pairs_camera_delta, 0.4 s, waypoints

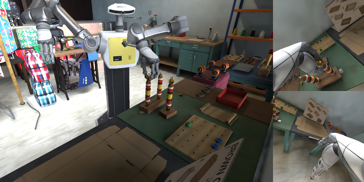R -449 -173 847, -1 89 45, 35 42 -84, 104, tips 9 -10 133, 25 112 135, 7 113 135, -11 113 131. L 64 -75 826, -1 90 45, -74 -30 60, 17, tips 16 -34 134, 26 -68 136, 7 -67 135, -11 -44 66. Base. Camera 1305, 1 -90 -44

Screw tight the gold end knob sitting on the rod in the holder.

R: position x=+1 y=-1 z=+0 rotation rx=+0.1 ry=+0.0 rz=+0.1 thumb thumb_x=+0 thumb_y=+0 thumb_z=+0 | L: position x=+0 y=+0 z=+1 rotation rx=-0.6 ry=+41.2 rz=+20.6 grip=-16 thumb thumb_x=+1 thumb_y=-13 thumb_z=-4 index index_x=-1 index_y=+8 index_z=-2 middle middle_x=+0 middle_y=+3 middle_z=-1 ring ring_x=+0 ring_y=-1 ring_z=-5 | base forward=+0 left=+0 turn_left=+0.0
